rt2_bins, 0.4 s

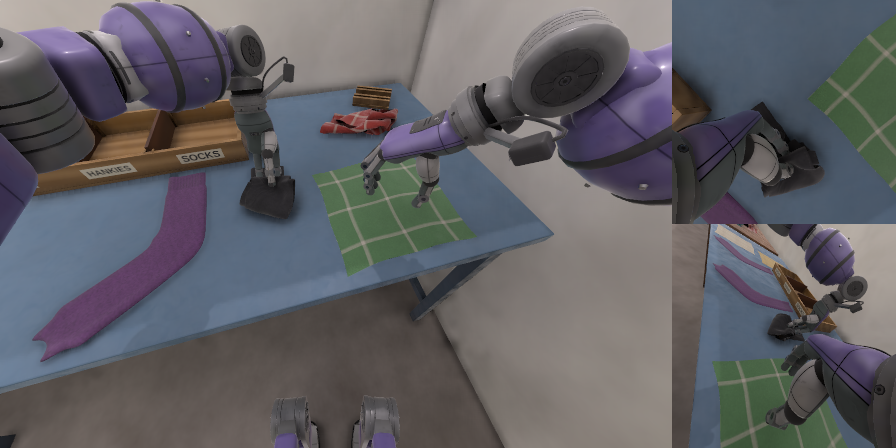R 457 -97 102, 0 0 -100, 43 90 0, 62, tips 15 9 124, 21 86 125, 4 86 125, -13 86 121. L 546 134 45, -83 -13 -55, -54 -10 84, 4, tips 15 -39 124, 21 -58 125, 4 -58 125, -13 -55 122. Base. Head 0 54. Camera 196 0 375, 59 0 -81, 0 -100 0

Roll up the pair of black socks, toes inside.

0 128 128 128 128 128 128 91 128 128 128 128 128 128 128 128 128 128 128 128 132 129 129 130 117 128 204 128 135 129 128 123 129 128 125 128 128 125 128 128 128 128 128 128
